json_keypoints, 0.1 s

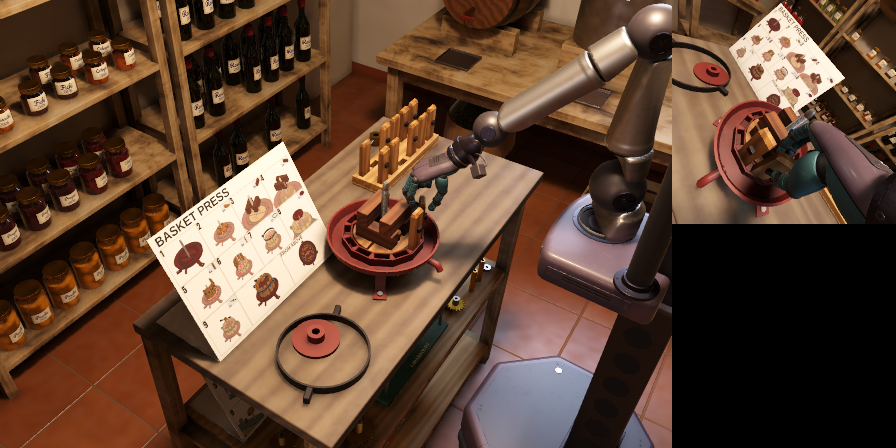R 411 210 165, 5 2 -100, 84 54 5, 21, tips 15 29 124, 24 65 125, 7 65 125, -10 40 60, -22 40 54. Base. Camera -141 1279 1119, 46 -61 -65, -80 -60 0
{"arm": {"points": [404.9, 208.4, 284.7, 393.7, 199.6, 163.9, 427.9, 221.4, 165.9], "thumb": [15.4, 29.3, 124.5], "index": [23.7, 65.1, 125.3], "middle": [6.7, 64.9, 125.3], "ring": [-10.0, 40.2, 60.4], "little": [-21.8, 39.7, 54.2]}, "base": [0.0, 0.0, 0.000]}

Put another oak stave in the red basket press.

{"arm": {"points": [414.4, 200.3, 311.4, 399.7, 189.4, 190.3, 440.9, 215.2, 192.7], "thumb": [15.4, 24.3, 124.5], "index": [23.8, 69.0, 125.3], "middle": [6.6, 68.9, 125.3], "ring": [-10.0, 40.5, 62.1], "little": [-21.3, 39.7, 58.1]}, "base": [-0.1, 0.1, 0.000]}
